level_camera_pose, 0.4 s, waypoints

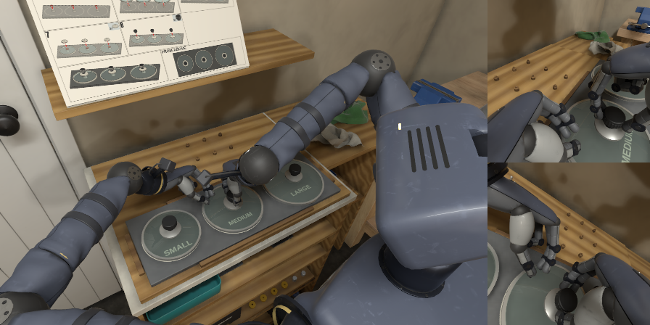R 2 589 513, 0 100 0, -31 0 95, 28, tips 13 24 124, 25 65 125, 6 69 126, -10 43 56, -22 41 51. L -65 614 526, 65 74 -14, -22 2 -97, 8, tips 15 -35 125, 23 -58 125, 6 -58 125, -10 -40 66, -21 -39 59. Base. Camera 671, 4 68 73, 100 -5 0
R501647378500600500469500595028t500500500i500500500m500500500r500500500l500500500 L484653381565574486478502403008t500500500i500500500m500500500r500500500l500500500 B500500500

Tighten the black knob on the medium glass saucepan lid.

R501647378500600500414500551032t502499500i498504501m500497500r501497511l501498509 L484655381565574485477500403009m499500500r500500501
